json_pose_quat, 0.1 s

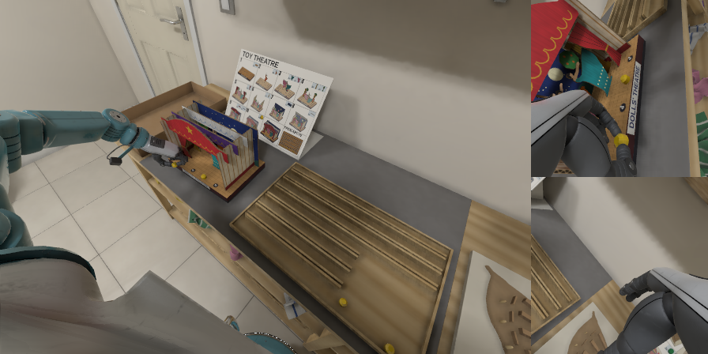R 395 -340 1074, 0 0 -100, 100 0 0, 96, tips 15 -12 123, 21 106 124, 4 106 125. L 456 560 790, 17 11 -98, -56 83 0, 5, tips 17 -32 106, 18 -60 107, 7 -43 68. Base. Head 28 49. Camera 149 37 1326, 58 31 -76, 47 -88 0
{"right": {"position": [0.395, -0.340, 1.074], "rotation": [0.000, 0.707, 0.707, 0.000], "gripper": 0.096, "thumb": [0.015, -0.012, 0.123], "index": [0.021, 0.106, 0.124], "middle": [0.004, 0.106, 0.125]}, "left": {"position": [0.456, 0.560, 0.790], "rotation": [0.100, -0.293, 0.950, 0.028], "gripper": 0.005, "thumb": [0.017, -0.032, 0.106], "index": [0.018, -0.060, 0.107], "middle": [0.007, -0.043, 0.068]}, "base": [0.000, 0.000, 0.000], "head": [0.492, 0.859]}

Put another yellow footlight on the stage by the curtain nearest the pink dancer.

{"right": {"position": [0.395, -0.339, 1.074]}, "left": {"position": [0.458, 0.559, 0.790], "rotation": [0.101, -0.293, 0.950, 0.029], "gripper": 0.002, "thumb": [0.017, -0.033, 0.106], "index": [0.019, -0.058, 0.106]}}
